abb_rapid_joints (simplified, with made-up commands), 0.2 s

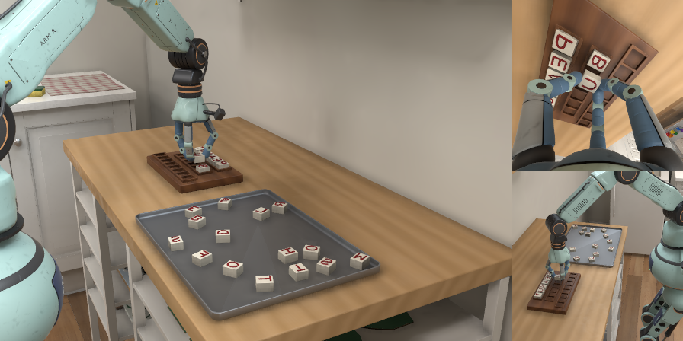R joints -34 44 81 -4 52 -143, 484 326 942, -1 -1 -100, -100 2 1, 20, tips 0 -34 147, 8 6 147, -9 6 147. Torso joints 310. Base. Camera 1 -952 1377, 43 84 -33, 89 -46 -1
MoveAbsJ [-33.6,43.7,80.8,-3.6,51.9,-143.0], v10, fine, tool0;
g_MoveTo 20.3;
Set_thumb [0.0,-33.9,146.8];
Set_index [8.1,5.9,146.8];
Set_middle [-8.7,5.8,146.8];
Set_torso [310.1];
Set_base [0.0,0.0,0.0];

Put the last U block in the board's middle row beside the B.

MoveAbsJ [-33.5,44.2,80.7,-3.6,51.4,-143.0], v10, fine, tool0;
g_MoveTo 5.6;
Set_thumb [0.0,-26.8,145.0];
Set_index [5.3,2.4,145.0];
Set_middle [-5.4,0.1,144.1];
Set_base [-0.2,-0.2,0.0];
